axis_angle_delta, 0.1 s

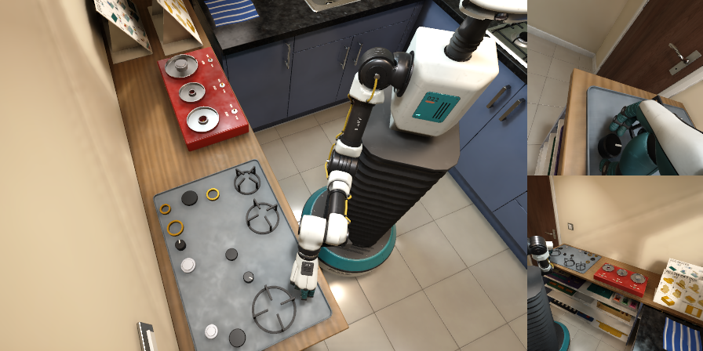R 554 -229 935, 0 0 -100, 99 13 0, 42, tips 15 18 124, 23 75 125, 6 75 125, -10 41 66, -22 39 59. Base. Camera 774 -307 1975, -47 -13 -87, -26 96 0

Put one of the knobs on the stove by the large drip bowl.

position: 0.1 0.0 -0.2; gripper: 4.2; thumb: 0.0 0.0 0.0; index: 0.0 0.0 0.0; middle: 0.0 -0.1 0.0; ring: 0.0 0.0 0.0; little: 0.0 0.0 0.0
base: 0.0 0.0 0.0
